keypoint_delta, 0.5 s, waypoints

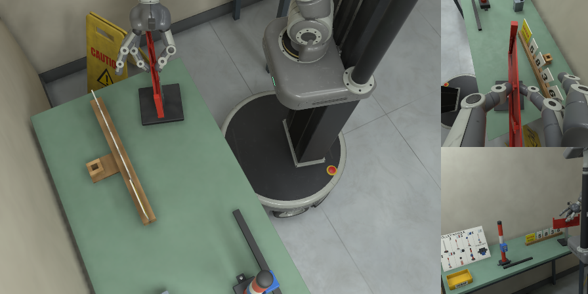R -171 1067 720, 0 79 -61, -99 -8 -10, 7, tips 0 -16 175, 30 94 176, 0 15 178, -30 95 176. Base. Camera 1310, 2 92 40, 100 -2 0

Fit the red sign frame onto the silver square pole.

R501502500520502501479499498t500489500i500522487m500510499r500518490 B500500500
